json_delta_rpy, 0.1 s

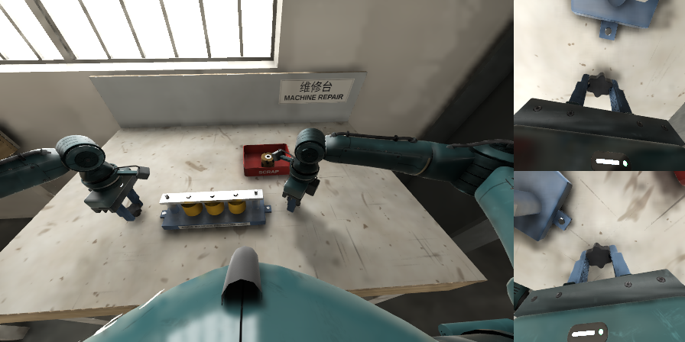R 405 -136 32, 0 1 -100, 81 -59 -1, 37. L 405 334 34, -1 -1 -100, -100 6 1, 37. Base. Head -3 45. Camera 111 -5 462, 71 -4 -70, -6 -100 0

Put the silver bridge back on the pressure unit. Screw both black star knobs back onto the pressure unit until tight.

{"right": {"position": {"x": 0.0, "y": 0.5, "z": 21.7}, "grip": 0.25}, "left": {"position": {"x": 0.1, "y": -0.5, "z": 21.7}, "grip": 0.00}}
